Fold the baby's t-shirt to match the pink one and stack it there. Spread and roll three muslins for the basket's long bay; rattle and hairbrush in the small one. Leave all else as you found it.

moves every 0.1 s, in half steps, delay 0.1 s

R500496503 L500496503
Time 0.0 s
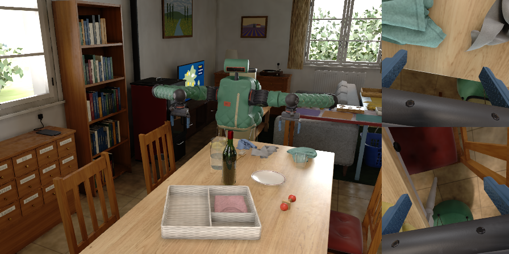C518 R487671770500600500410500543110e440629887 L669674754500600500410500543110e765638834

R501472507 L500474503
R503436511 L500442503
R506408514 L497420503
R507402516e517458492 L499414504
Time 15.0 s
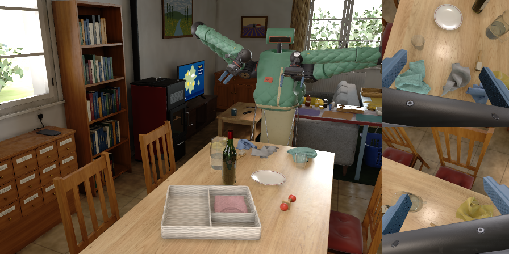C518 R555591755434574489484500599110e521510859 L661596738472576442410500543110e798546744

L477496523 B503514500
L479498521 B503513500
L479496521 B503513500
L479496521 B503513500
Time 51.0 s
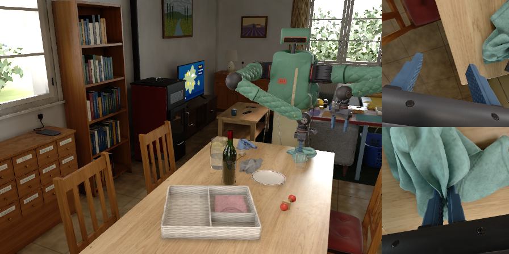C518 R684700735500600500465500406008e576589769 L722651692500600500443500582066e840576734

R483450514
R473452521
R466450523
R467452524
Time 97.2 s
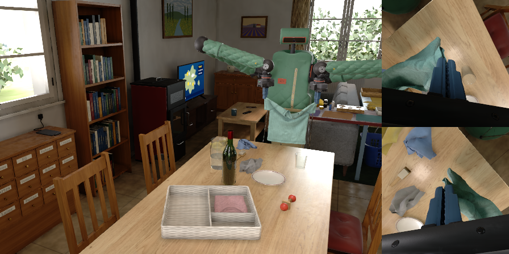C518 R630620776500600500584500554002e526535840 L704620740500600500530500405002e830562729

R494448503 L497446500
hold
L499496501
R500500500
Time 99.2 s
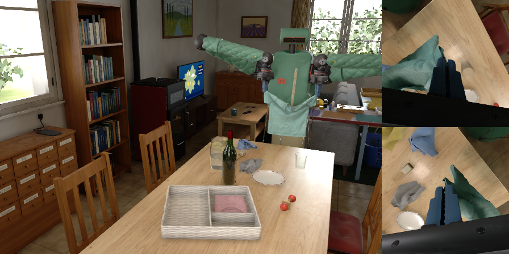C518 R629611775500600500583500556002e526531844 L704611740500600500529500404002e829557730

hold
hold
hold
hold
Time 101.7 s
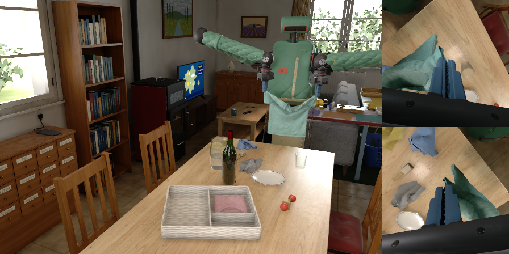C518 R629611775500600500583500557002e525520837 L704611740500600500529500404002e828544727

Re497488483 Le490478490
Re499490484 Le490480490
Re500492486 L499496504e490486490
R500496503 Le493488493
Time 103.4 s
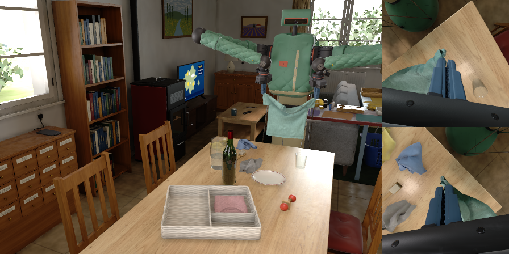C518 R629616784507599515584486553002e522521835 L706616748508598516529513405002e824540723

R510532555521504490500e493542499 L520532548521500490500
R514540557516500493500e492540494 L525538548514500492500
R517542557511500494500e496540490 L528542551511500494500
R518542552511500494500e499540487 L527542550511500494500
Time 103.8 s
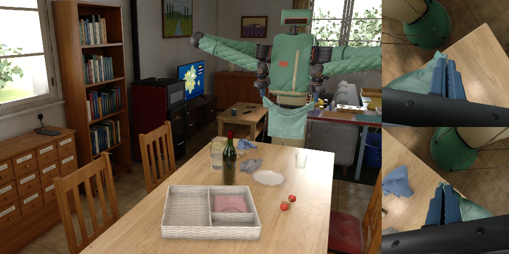C518 R631624797516593534583469546002e520528835 L710624759517593534531528409002e822544721

R517544554511500494500e496542490 L530542550511500494500
R516544550511500494500e497544489 L527542544511500494500
R510548533507500496500e500542486 L516548530
R503558517e503546483 L506558514
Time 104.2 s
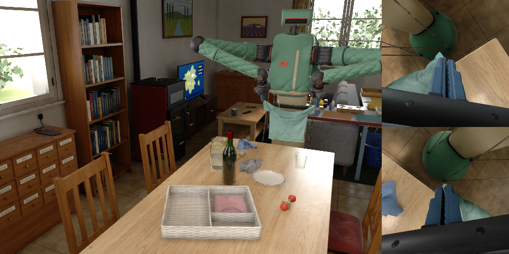C518 R635632806519589540582463543002e519536833 L716632767520589540532533411002e823550721

R499560507e501540484 L503560506
R499558507 L501558504
R499558507e501550490 L503558506
R499558504e493574504 L503556503
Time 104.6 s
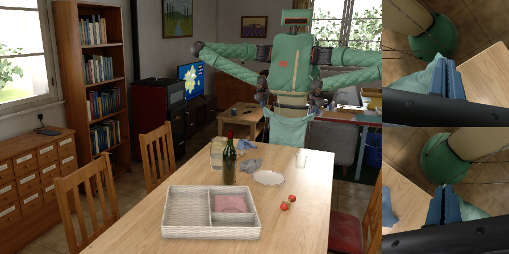C518 R636646809520588543582461542002e520544830 L717647770521588542532535412002e821556720

R492546489e493566507 L493544487
R483532472e499530499 L484530470
R479526462 L479526462
R480524460 L480524460e470506484
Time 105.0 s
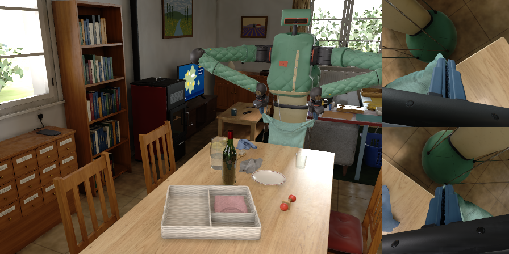C518 R634657806520588543582461542002e519555830 L716657767521588542532535412002e818560718

R480524460 L480522460e469500483
R480524460499500501500 L480524460
R480526463493500504500 L480526463493500504500
R480528463486500506500 L480526463487500507500
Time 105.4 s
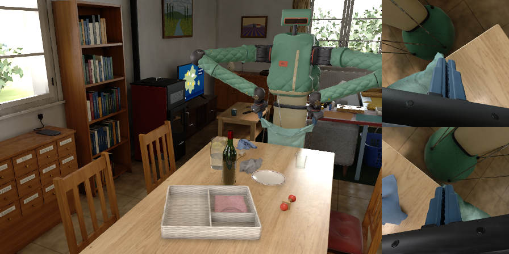C518 R630662798520588543582461542002e520558828 L713662759521588542532535412002e813561716

R480530463482500507500 L482528465483500508500
R480530463480500508500e506504489 L480528463480500508500
R480528463482500510500e507502484 L482530462480500508500e480506492
R482528462483500508500e506504486 L482528462483500508500
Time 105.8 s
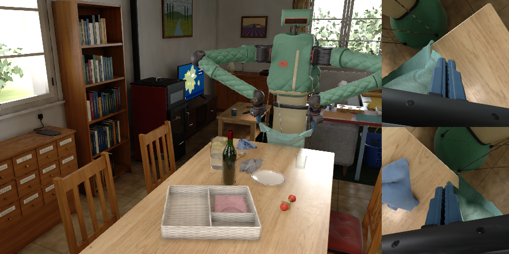C518 R626669790516593534583469546002e521559827 L708669750516593534530528409002e812563715

R480528460482500507500e507508487 L480528460483500508500e484510493
R480530463483500508500 L482528462483500508500e482510493
R480526463483500508500 L480524463482500507500
R479532465482500507500 L482530465480500508500
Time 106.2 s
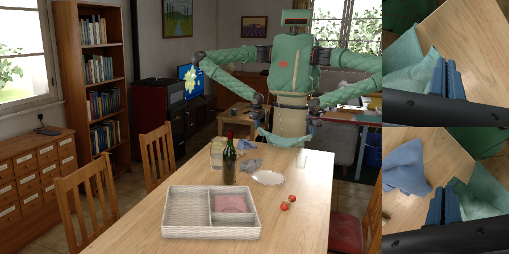C518 R622675781511597522585480549002e522559824 L704675741511597522529518406002e810564714

R480528463482500507500 L480528463482500510500
R480526463480500508500 L480526460483500508500
R479526462482500510500 L480526460482500507500
R480526463483500508500 L480526463483500508500
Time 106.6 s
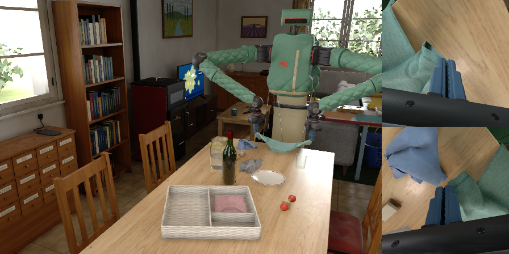C518 R617683771504600508586493551002e523562823 L700683732504600508528507404002e808567713

R483522466490502504500 L483522466486500508500
R483518469496504501500 L484516467489500506500
R484514470 L486512469490500504500e476504490
R484512473499504501500e510508484 L484512470490500504500
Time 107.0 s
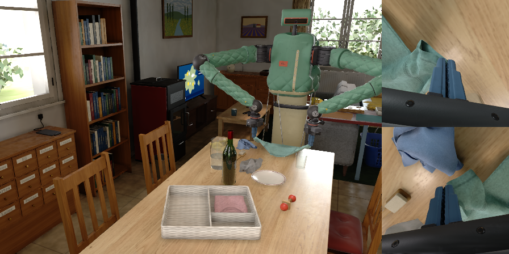C518 R613688763500600501587500550002e524565821 L696688723499600498528498404002e806570713

R484512473500504500500e510508484 L483512469490500504500
R484512470500504500500e510510484 L483512469492500503500
R484514470500504500500e510512484 L484514467490500504500
R484514470497504500500e511510483 L483512469490500504500
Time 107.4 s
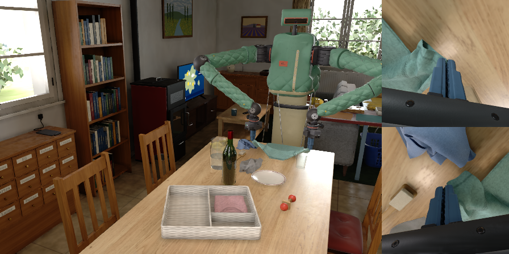C518 R610692757500600501588500547002e525567819 L693692716496600492528493404002e802571711

R483514472497504500500 L483512469490500504500
R486512475 L486512472492500503500
R492506486500502500500 L492504483494500503500
hold
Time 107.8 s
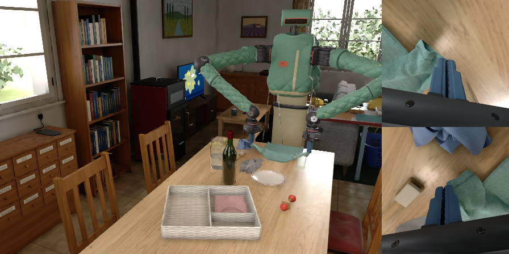C518 R607695751500600500589500545002e527568817 L690695710494599486528488405002e800573710

hold
hold
R499498501
hold
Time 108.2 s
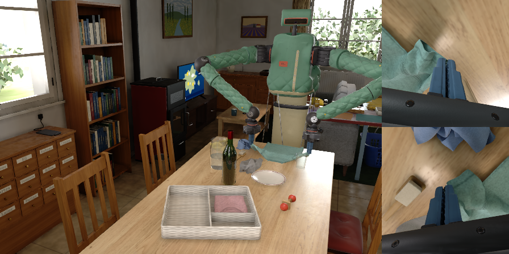C518 R606695749500600500589500545002e527568817 L689695708492598484529487405002e800573711

L500500500
hold
hold
hold
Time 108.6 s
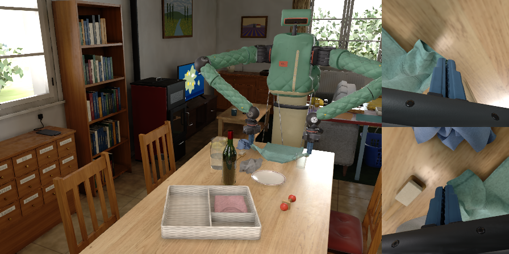C518 R606695749500600500589500545002e527568817 L689696708493599484529487405002e800573711

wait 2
R497506503 L500508500
R496514501 L503520497
R496520499 L504526496
R496518499 L506524494
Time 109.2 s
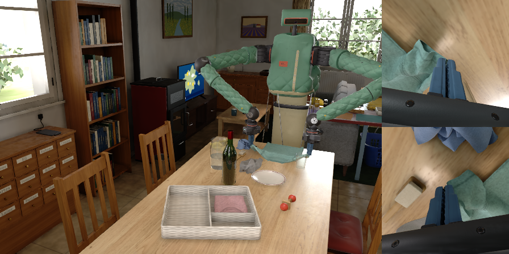C518 R606697749500600500589500545002e527569817 L689698708493599484529487405002e800575711

R496518499 L506524494
R497516500 L503524494
R496516501 L503524494
R496516501 L504522496
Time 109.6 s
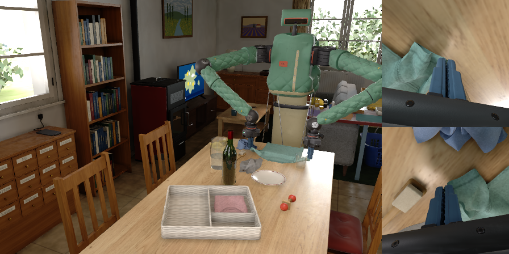C518 R605702748500600500589500545002e528572816 L690704706493599485529487405002e799577711

R497510500 L503514500
R499502501
hold
hold
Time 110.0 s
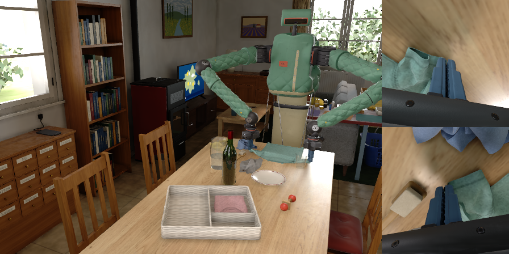C518 R604704748500600500589500545002e528574816 L691708705493599484529487405002e798579711

L499496501
hold
R500498500 L499496501
L499496501
hold
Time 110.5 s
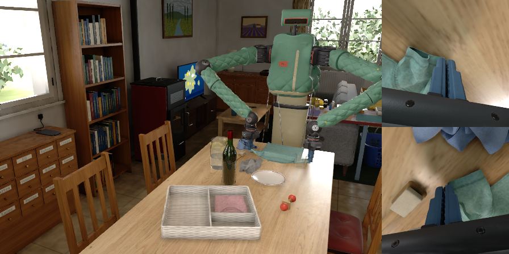C518 R605704748500600500589500545002e528574816 L691707705493598484529487405002e798579711

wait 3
R500498503500500500510
R500496503500500500505
R500496503500500500505
hold
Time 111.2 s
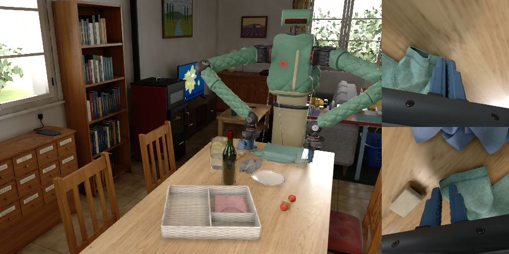C518 R605704748500600500589500545010e528574816 L691707705493598484529487405002e798579711

R500498503500500500511
hold
hold
hold
R499484504500500500505
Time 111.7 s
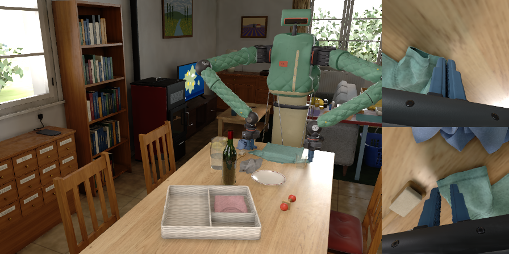C518 R605704748500600500589500545016e528574815 L691707705493598484529487405002e798579711

R499462507
R499444507499500501505
R499440510e493464504
R497440508500500500504
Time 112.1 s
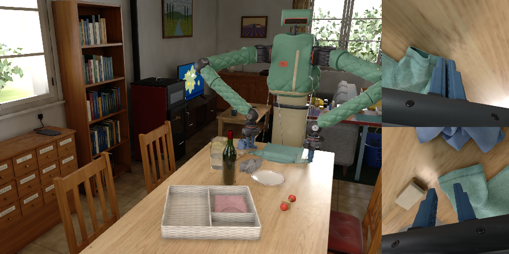C518 R605699748500600500589500545026e527570817 L691707705493599484529487405002e798579711

R499440510
R500454508
R499476504
hold
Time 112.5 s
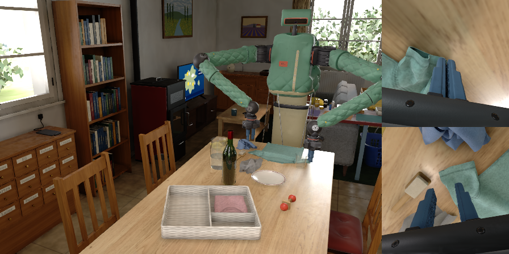C518 R605686750500600500589500545030e524562820 L691707705493598484529487405002e798579711

hold
hold
R535492513500514500503
R571488523500526500505
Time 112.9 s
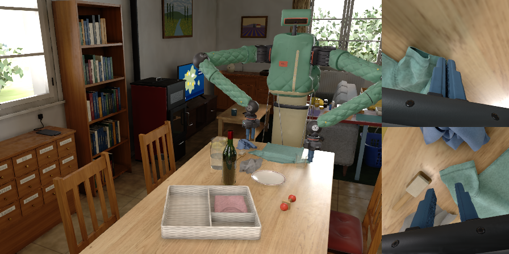C518 R604686750500600500589500545030e524562820 L691707705493599484529487405002e798579711

R586486524500530500500
R586486521500532500500
R586486524500532500503e534524455
R585486523500530500505e535522453
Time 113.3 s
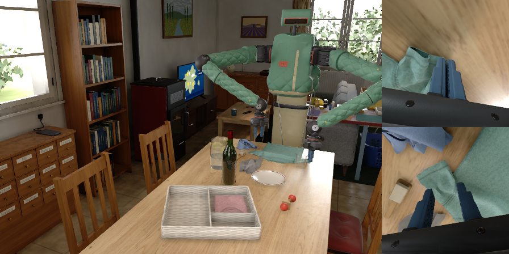C518 R621683754500600500597500525035e529566814 L691707705493598484529487405002e798579711

R582486523500530500500e535526456
R585490525499530499500e538530456
R590500520499528499500
R596514517500526500500
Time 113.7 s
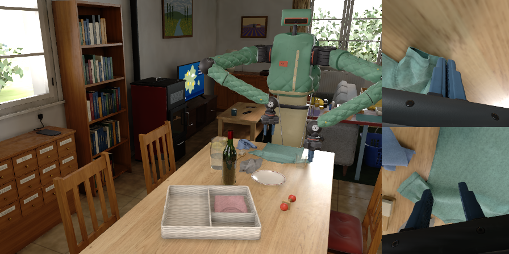C518 R639681758500600500600500502040e536570804 L691707705493598484529487405002e798579711

R598522513500524500500
R596520511500524500503
R596522514500524500500
R593520514499522499504
